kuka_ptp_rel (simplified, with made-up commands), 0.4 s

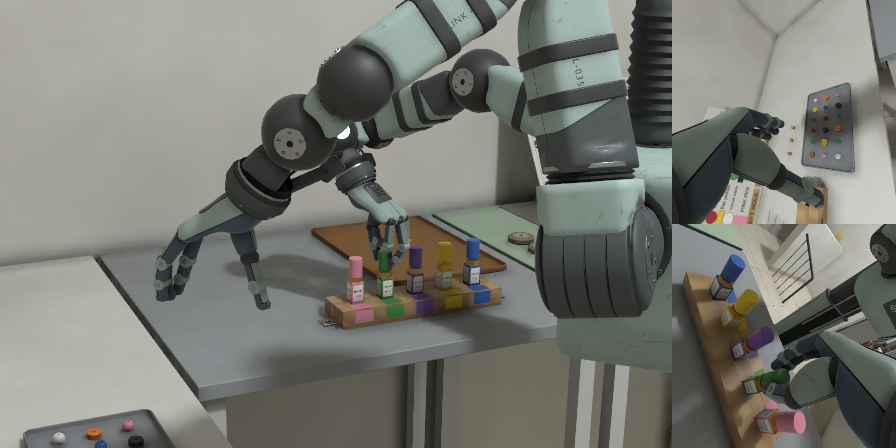R joints 111 24 -4 53 -67 -98 -116, 477 -339 897, 1 0 -100, -96 29 -1, 16, tips 13 24 104, 20 51 104, 6 54 105, -8 34 55. L joints 170 -13 -36 129 -34 -11 -11, 433 288 1053, 0 0 -100, -100 0 0, 81, tips 13 10 103, 18 -89 104, 3 -89 105, -11 -90 102. Torso joints 679. Base. Camera -79 1223 1444, 36 -89 -29, -92 -38 0

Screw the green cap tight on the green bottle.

R: PTP_REL {A1 6.73, A2 6.08, A3 -3.28, A4 10.03, A5 8.81, A6 17.74, A7 16.77}
R: GRIP(0.0)
R: SET_thumb({thumb_x 0.5, thumb_y 7.7, thumb_z -2.2})
R: SET_index({index_x -0.9, index_y -4.9, index_z -2.0})
R: SET_middle({middle_x -0.5, middle_y -4.2, middle_z -2.0})
R: SET_ring({ring_x 0.0, ring_y 0.1, ring_z -2.9})
L: PTP_REL {A1 -0.01, A2 0.06, A3 -0.04, A4 0.00, A5 -0.01, A6 0.01, A7 -0.06}
